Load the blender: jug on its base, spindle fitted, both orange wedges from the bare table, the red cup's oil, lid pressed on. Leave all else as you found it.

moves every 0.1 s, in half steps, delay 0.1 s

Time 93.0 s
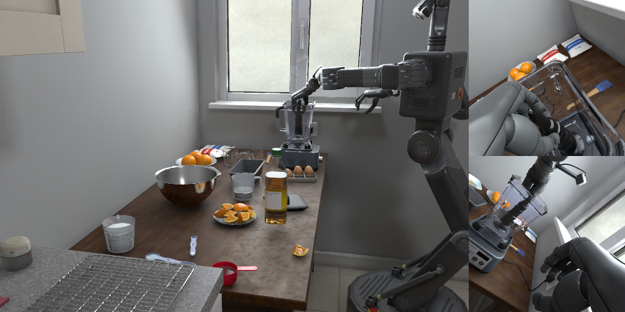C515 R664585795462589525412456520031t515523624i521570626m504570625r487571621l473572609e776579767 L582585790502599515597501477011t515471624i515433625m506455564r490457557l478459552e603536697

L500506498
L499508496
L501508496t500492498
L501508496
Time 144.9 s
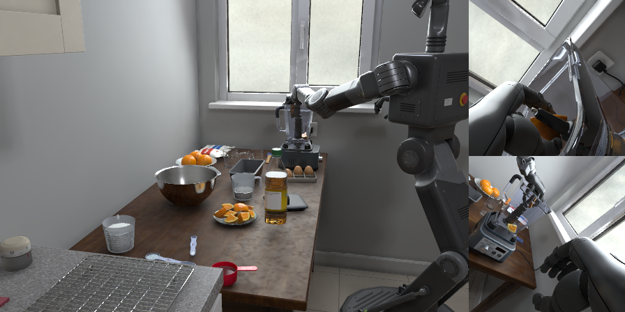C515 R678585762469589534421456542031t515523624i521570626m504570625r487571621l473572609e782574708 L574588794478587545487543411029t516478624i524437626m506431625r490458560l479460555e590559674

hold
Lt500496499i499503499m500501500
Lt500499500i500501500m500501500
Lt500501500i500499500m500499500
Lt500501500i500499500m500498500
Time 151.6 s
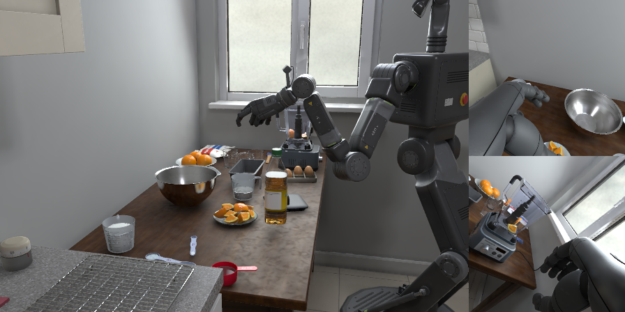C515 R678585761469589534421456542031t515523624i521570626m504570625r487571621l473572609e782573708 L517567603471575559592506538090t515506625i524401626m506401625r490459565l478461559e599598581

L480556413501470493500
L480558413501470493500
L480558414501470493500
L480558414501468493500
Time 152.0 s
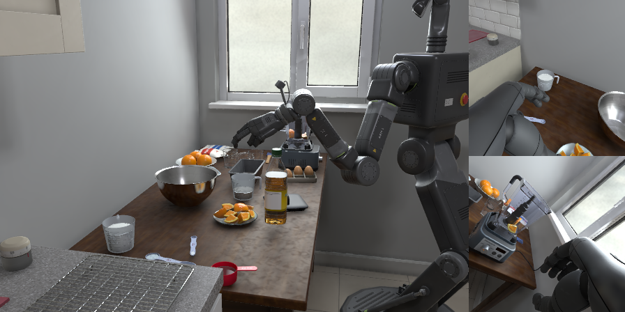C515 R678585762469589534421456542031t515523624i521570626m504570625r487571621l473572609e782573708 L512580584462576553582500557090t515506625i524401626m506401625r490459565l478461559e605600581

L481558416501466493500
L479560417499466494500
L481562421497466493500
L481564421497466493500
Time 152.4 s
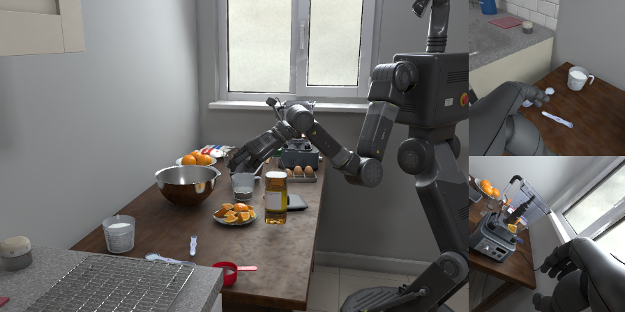C515 R678585761469589534421456542031t515523624i521570626m504570625r487571621l473572609e782573708 L508593564455578544566496575090t515506625i524401626m506401625r490459565l478461559e606601582

L481564421497466493500e496500500
L479566421497464493500e489496501
L479566421496464491500
L481566425494464492500
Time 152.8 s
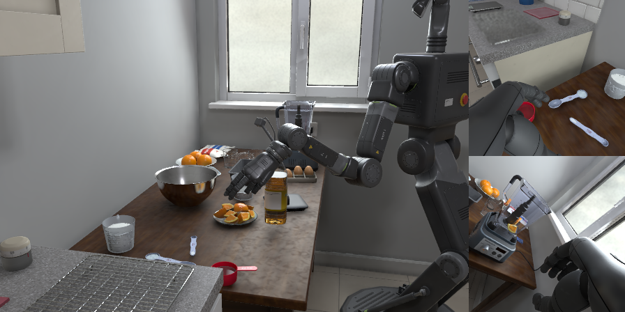C515 R678585761469589534421456542031t515523624i521570626m504570625r487571621l473572609e782573708 L504608546450581530544494590090t515506625i524401626m506401625r490459565l478461559e604601582

L479566426493462490500
L480566428493462490500
L481564430493464490500
L482564433493466490500
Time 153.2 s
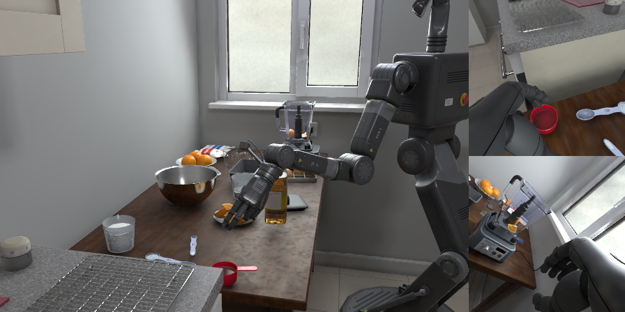C515 R678585762469589534421456542031t515523624i521570626m504570625r487571621l473572609e782573708 L500623529451586513518495598090t515506625i524401626m506401625r490459565l478461559e596597583

L481556440492468493500
L485542454493474494500
L489528467496482495500
L493512485
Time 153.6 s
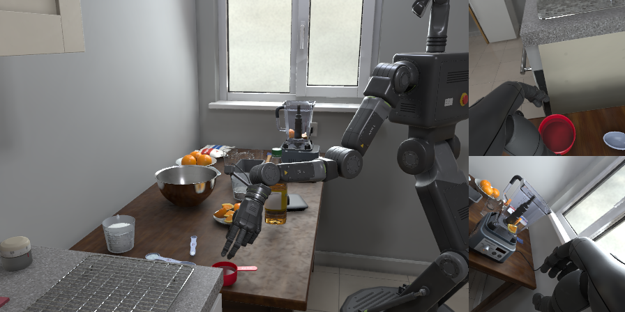C515 R678585761469589534421456542031t515523624i521570626m504570625r487571621l473572609e782573708 L497635516455589500498499600090t515506625i524401626m506401625r490459565l478461559e587590580

L498500496499496498500
hold
hold
hold
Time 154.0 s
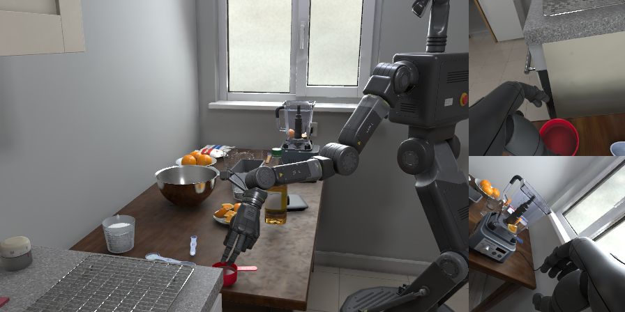C515 R678585761469589534421456542031t515523624i521570626m504570625r487571621l473572609e782573708 L497636515456590498495499600090t515506625i524401626m506401625r490459565l478461559e586589580

hold
L498498505
L499498507
hold
hold
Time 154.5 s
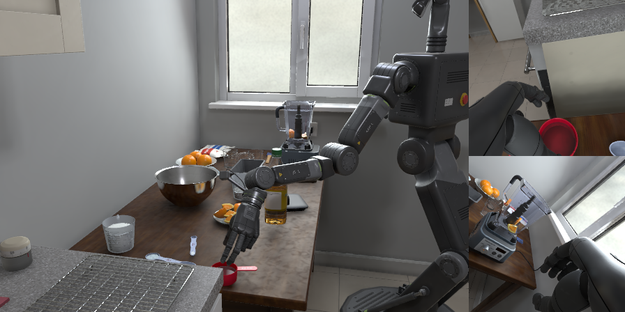C515 R678585761469589534421456542031t515523624i521570626m504570625r487571621l473572609e782573708 L496636515456590498495500600090t515506625i524401626m506401625r490459565l478461559e586590580

hold
L497518503
L497540503498502501500
L495550504
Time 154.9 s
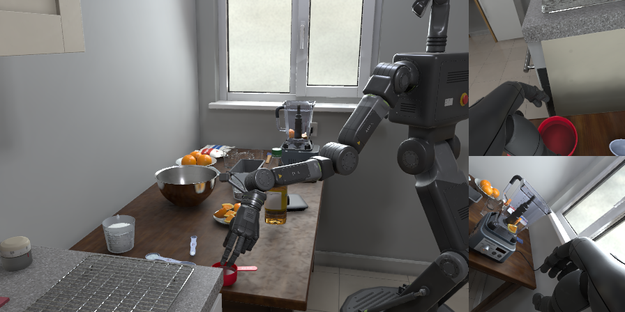C515 R678585761469589534421456542031t515523624i521570626m504570625r487571621l473572609e782573708 L496641515456590498495500600090t515506625i524401626m506401625r490459565l478461559e585589580

L495552503
L492548502
L494542501
L496520502
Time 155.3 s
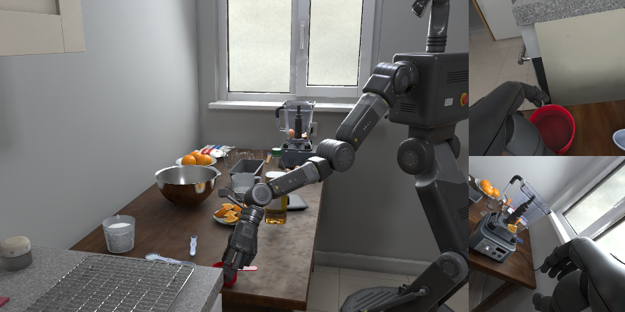C515 R678585761469589534421456542031t515523624i521570626m504570625r487571621l473572609e782573708 L494652515455589498496500600090t515506625i524401626m506401625r490459565l478461559e581584578

hold
hold
Lt500498500i499501500m500503500
Lt500496500i499503500m500505500
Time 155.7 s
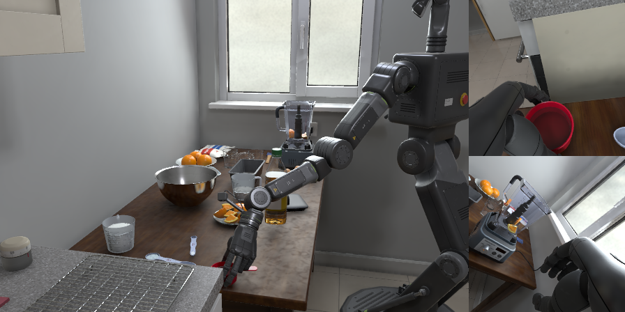C515 R678585761469589534421456542031t515523624i521570626m504570625r487571621l473572609e782573708 L494652515455589498496500600089t515505625i524401626m506402625r490459565l478461559e580584578

Lm500505500
Lt500497499i500503499m500505500
Lt500497499i500503499m500505500
Lt500496500i500503500m500505500
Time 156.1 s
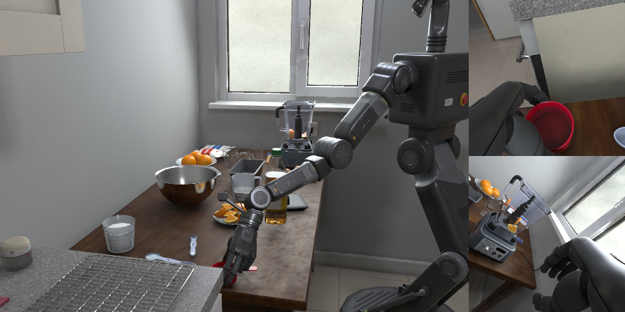C515 R678585761469589534421456542031t515523624i521570626m504570625r487571621l473572609e782573708 L494652515455589498496500600078t515500624i523406625m506408625r490459565l478461559e580584578

Lt500494500i500506500m500505500
Lt500493500m500505500
Li500504500m500505500
Lt500501500i500505500m500499500
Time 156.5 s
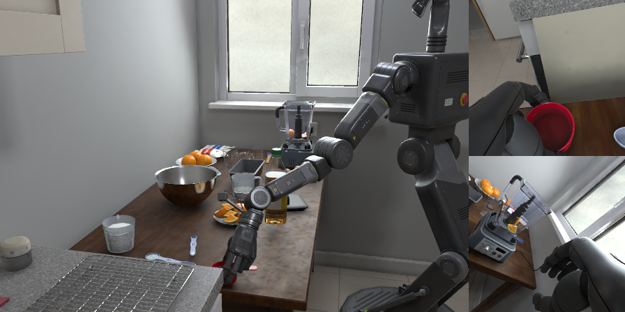C515 R678585761469589534421456542031t515523624i521570626m504570625r487571621l473572609e782573708 L494652515455589498496500600069t515496624i523411625m506412625r490459565l478461559e580584578

Lt500495500i500502500m500502500
Lt501487500i500504500m500505499r500500498l501500498
Lt501480499i500507500m500508499r500500497
Lt501480499i500508500m500509499l501500497
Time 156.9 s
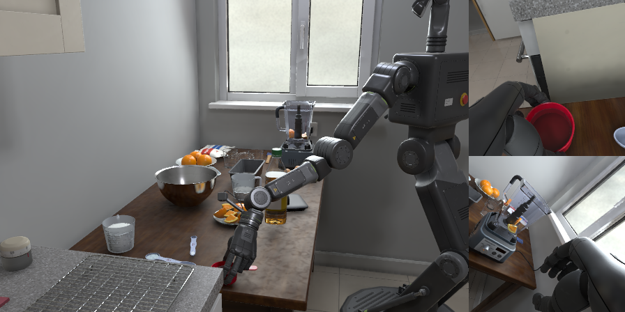C515 R678585761469589534421456542031t515523624i521570626m504570625r487571621l473572609e782573708 L494653515455589498496500600068t515495624i523412625m506412625r490459564l479461558e580584578

Lt501480499i500510500m500510499r500500497
Li499510500r500500497l501500497
hold
Lr500500497l500500498
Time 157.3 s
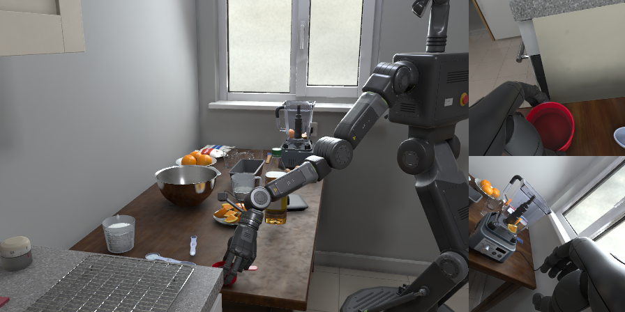C515 R678585761469589534421456542031t515523624i521570626m504570625r487571621l473572609e782573708 L494653515455589498496500600067t515494624i524412625m506412625r490460560l479461555e580584578

Lm500510499l500500498
hold
L501494502r499499498l500499498
L501478502
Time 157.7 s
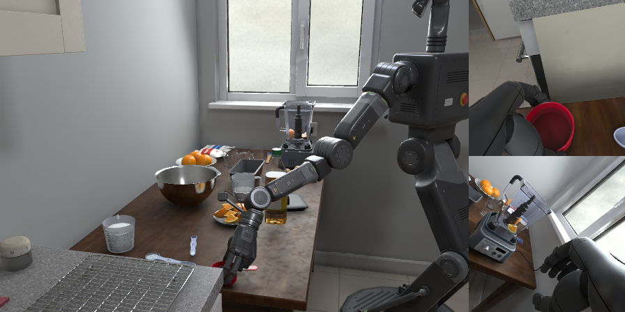C515 R678585761469589534421456542031t515523624i521570626m504570625r487571621l473572609e782573708 L494652515455589498496500600067t515494624i524412625m506413625r490460558l479461553e580584578

L501462506
L501450513500504500500r500499499l500499499
L503446521500508500500
L503442536500514500500
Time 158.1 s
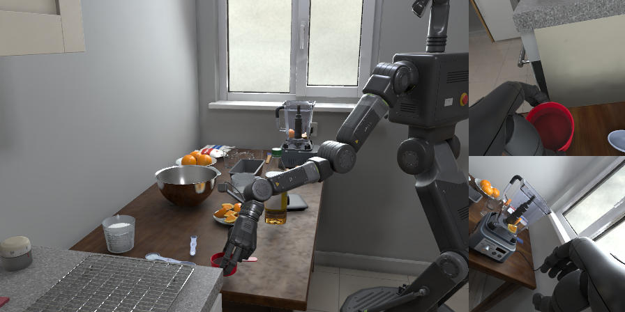C515 R678585761469589534421456542031t515523624i521570626m504570625r487571621l473572609e782573708 L495643517455589499498500600067t515494624i524412625m506413625r490458557l478459551e585589581

L505440553500522500500r500498499l500499500
L504438566500528500500e542534514
L504436575500532500500
L504436580500532500500
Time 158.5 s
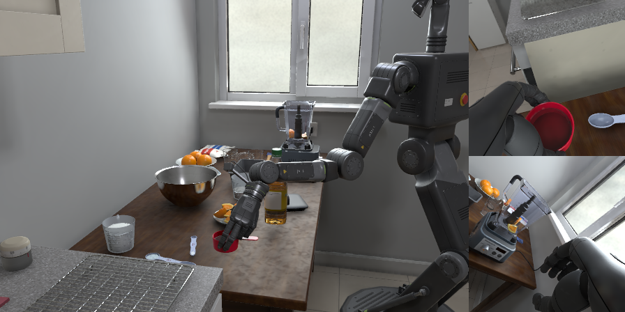C515 R678585761470589534420456542031t515523624i521570626m504570625r487571621l473572609e782573708 L496632529456590506515500599067t515494624i524412625m506413625r490457556l478458551e591595584

L504436580500532500500
L504436580500534500500
L502436581500534500500
L502436581500534500500
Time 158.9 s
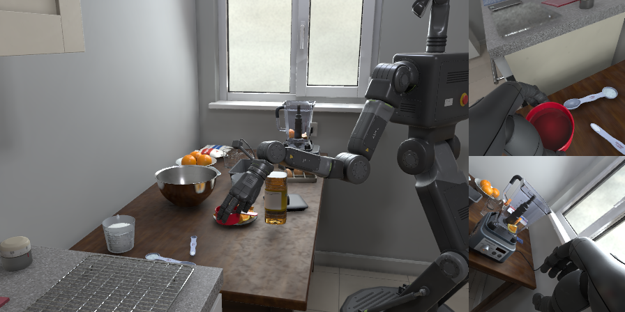C515 R678585761469589534421456542031t515523624i521570626m504570625r487571621l473572609e782574708 L497617548459590518541500591067t515494624i524412625m506413625r490457556l478458551e598600586

L504436580500532500500
L504438580500532500500e500498491
L503438582500534500500e495494489
L505440582502532499500e490492493
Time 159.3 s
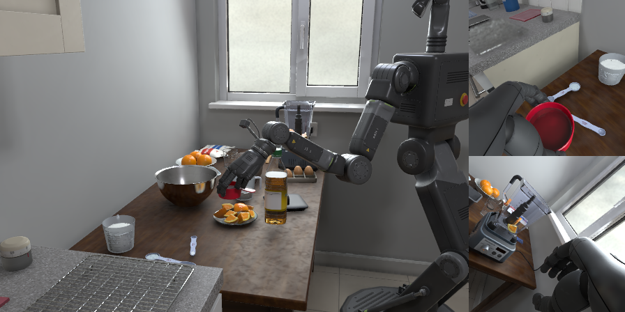C515 R678585761469589534421456542031t515523624i521570626m504570625r487571621l473572609e782574708 L498604565465590527562501579067t515494624i524412625m506413625r490457556l478458551e598600585

L505440583502532499500
L508444584500530500500
L509446586500530500500
L510450588502530499500
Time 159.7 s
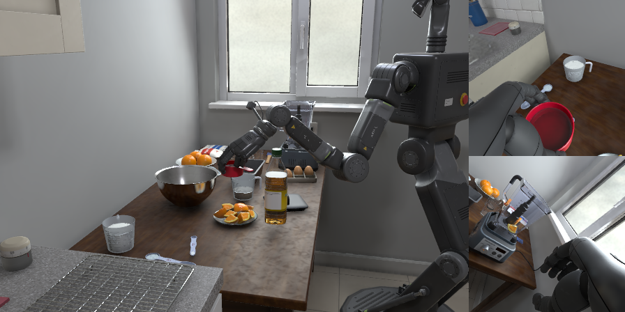C515 R678585761469589534421456542031t515523624i521570626m504570625r487571621l473572609e782573708 L500592584472590534578501563067t515494624i524412625m506413625r490457556l478458551e595598586

L512454587502528499500
L515454590500528500500
L517458589500528500500
L519462593500526500500
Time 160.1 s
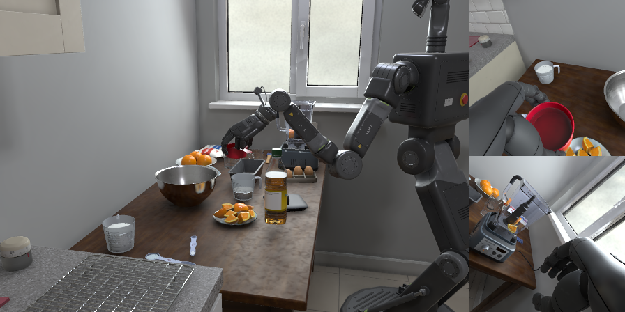C515 R678585761469589534421456542031t515523624i521570626m504570625r487571621l473572609e782573708 L504583603480590539589500545067t515494624i524412625m506413625r490457556l478458551e590596588

L519464593500526500500
L519466595502526499500e476490515
L523470593502524499500e477490517
L524472595500522500500
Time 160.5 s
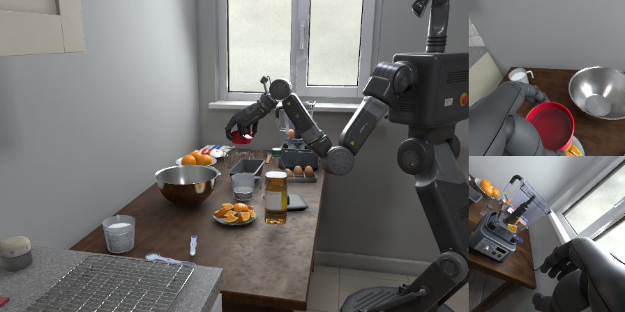C515 R678585762469589534421456542031t515523624i521570626m504570625r487571621l473572609e782574708 L509576623488590542596500528067t515494624i524412625m506413625r490457556l478458551e585594592

L526476594500520500500
L528480595502520499500
L528482595502520499500
L529484597500520500500
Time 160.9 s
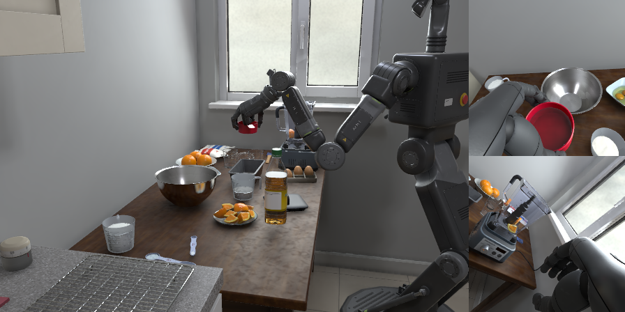C515 R678585762469589534421456542031t515523624i521570626m504570625r487571621l473572609e782574708 L515572643494590544599500513067t515494624i524412625m506413625r490457556l478458551e581592599

L531488596500518500500
L533490595500518500500
L534490592502516499500
L534492592502516499500
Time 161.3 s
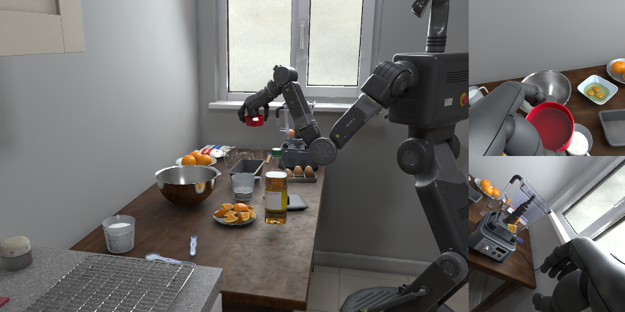C515 R678585762469589534421456542031t515523624i521570626m504570625r487571621l473572609e782574708 L522570664500590544600500500067t515494624i524412625m506413625r490457556l478458551e578590609

L533492595500516500500
L533492595500518500500
L532492593503516501500
L534492592503516501500
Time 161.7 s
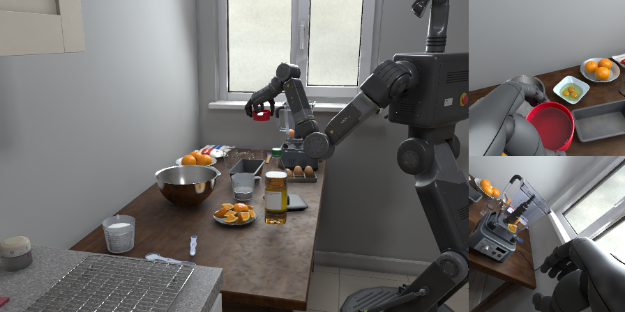C515 R678585762469589534421456542031t515523624i521570626m504570625r487571621l473572609e782574708 L530569684505590544599500488067t515494624i524412625m506413625r490457556l478458551e576588620

L535492594500516500500
L534490592500516500500
L534492592502516499500
L532492593502516499500
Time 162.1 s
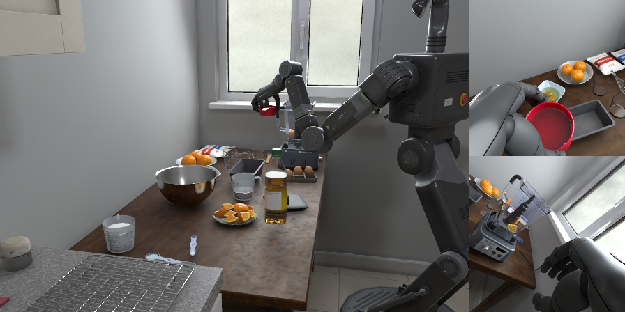C515 R678585762469589534421456542031t515523624i521570626m504570625r487571621l473572609e782574708 L537567705511590543597500476067t515494624i524412625m506413625r490457556l478458551e577585633

L532492593500516500500
L534490592500518500500
L533492591502516499500
L533490591503516501500
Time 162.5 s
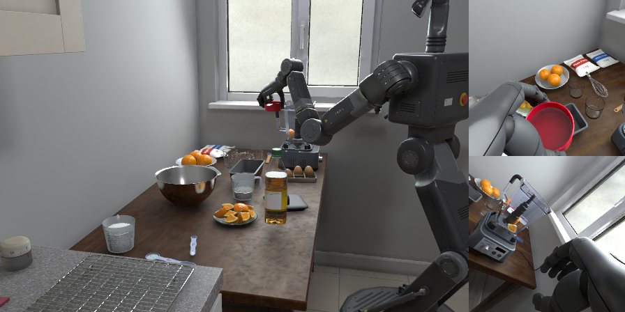C515 R678585762469589534421456542031t515523624i521570626m504570625r487571621l473572609e782574708 L545566725516590541593499464067t515494624i524412625m506413625r490457556l478458551e579580646

L534490592501516502500e500464544
L534490592500516500500e488456536
L533492591502516499500e485450535
L533492591502516499500e489448534
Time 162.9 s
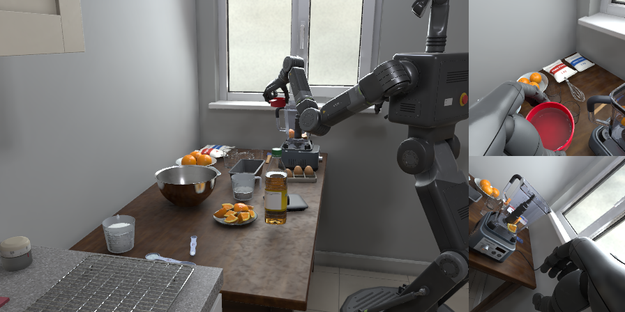C515 R678585762469589534421456542031t515523624i521570626m504570625r487571621l473572609e782574708 L552564746521590538588500453067t515494624i524412625m506413625r490457556l478458551e578571656

L532490589502516499500e488438536
L532490589502516499500e498436543
L529490586502514499500e517442552
L528490580503514501500
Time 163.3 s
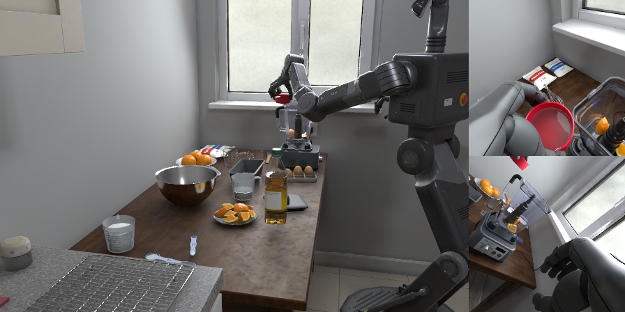C515 R678585762469589534421456542031t515523624i521570626m504570625r487571621l473572609e782573708 L560563766526590536582499442067t515494624i524412625m506413625r490457556l478458551e579558665

L526492567503512501500
L519494551502510499500
L511494533502506499500
L505494515
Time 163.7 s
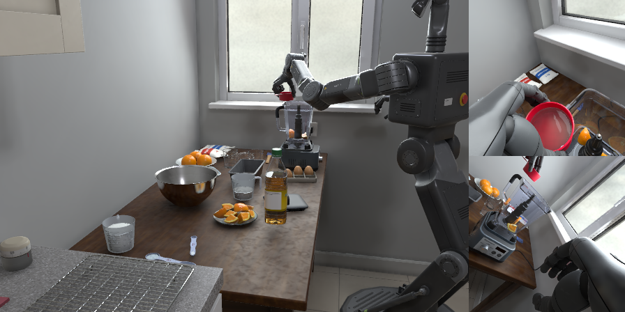C515 R678585762469589534421456542031t515523624i521570626m504570625r487571621l473572609e782574708 L564562778528590534577500436067t515494624i524412625m506413625r490457556l478458551e584549674

hold
L498498496
hold
hold
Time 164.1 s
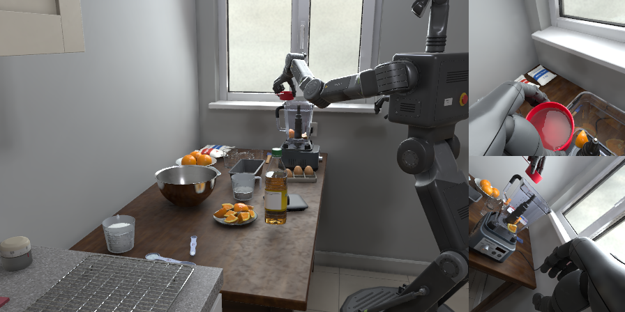C515 R678585762469589534421456542031t515523624i521570626m504570625r487571621l473572609e782574708 L564562779528590534577500436067t515494624i524412625m506413625r490457556l478458551e585549674

hold
L500496496
L501496493
L500498491
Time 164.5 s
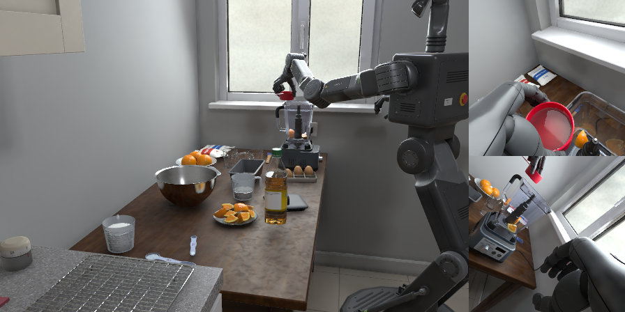C515 R678585762469589534421456542031t515523624i521570626m504570625r487571621l473572609e782574708 L565562779528590534577500436067t515494624i524412625m506413625r490457556l478458551e585549674

L499498494
hold
hold
hold
